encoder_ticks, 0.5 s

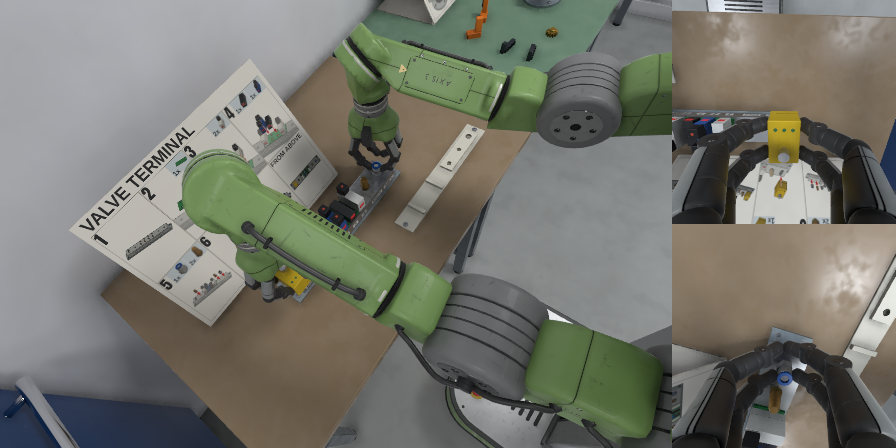R joints -17 10 50 43 133 130 -50, 562 -49 56, 0 0 -100, -94 -34 -1, 0, tips 18 -7 145, 18 7 145, -18 15 147, -18 -15 146. L joints 9 -11 81 42 119 149 21, 512 264 133, 0 0 -100, -1 100 0, 28, tips 18 22 146, 18 -22 145, -18 -22 146, -18 22 146. Torso joints 750. Base. Camera 228 330 699, 42 -28 -86, -77 -61 -18
1853,2167,2622,2538,3561,3529,1482,0,18,-7,145,18,7,145,-18,15,147,-18,-15,146,2147,1928,2973,2531,3400,3746,2285,28,18,22,146,18,-22,145,-18,-22,146,-18,22,146,750,0,0,2048

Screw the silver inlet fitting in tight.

1838,2156,2544,2675,3494,3623,2191,0,18,-5,145,18,3,144,-18,10,145,-18,-10,145,2147,1926,2983,2520,3405,3740,2290,12,18,0,138,19,10,130,-17,10,131,-17,-10,131,748,0,0,2048
